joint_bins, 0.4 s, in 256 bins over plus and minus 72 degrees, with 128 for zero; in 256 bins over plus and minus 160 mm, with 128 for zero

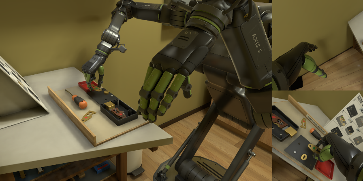R joints 99 76 -117 121 -128 46 -128, 447 -309 56, 0 0 -100, 99 15 0, 15, tips 15 26 124, 15 66 125, 7 45 62, -10 43 56, -22 41 51. L joints 63 22 -18 98 31 -115 22, 558 225 265, 0 0 -100, -100 0 0, 96, tips 15 12 123, 21 -106 124, 4 -106 125, -13 -107 122, -28 -104 102. Torso joints 397. Base. Camera 833 482 470, -55 -71 -44, -80 60 2

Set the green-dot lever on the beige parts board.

125 127 127 127 125 126 130 0 128 128 128 128 128 128 128 128 128 128 128 128 128 128 128 128 128 128 128 128 128 128 255 128 128 128 128 128 128 128 128 128 128 128 128 128 128 128 128 128 128 128
